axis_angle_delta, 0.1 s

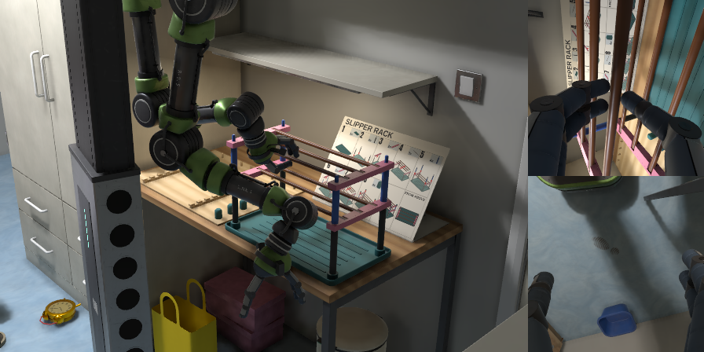R 152 -408 79, 0 0 -100, 100 0 0, 126, tips 0 -75 146, 12 74 147, -12 74 147. L 382 -72 290, 84 22 -50, -48 -14 -87, 12, tips 0 14 145, 12 -15 147, -12 -15 147. Base. Camera -502 -1652 1007, 42 82 -39, 89 -45 0

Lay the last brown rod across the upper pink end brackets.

right position: 0.0 0.0 0.0; index: 0.0 0.0 0.0; middle: 0.0 0.0 0.0
left position: 0.0 0.0 0.0; gripper: 2.1; thumb: 0.0 0.6 0.0; index: 0.0 -0.4 0.0; middle: 0.0 -0.4 0.0
base: 0.0 0.0 0.0
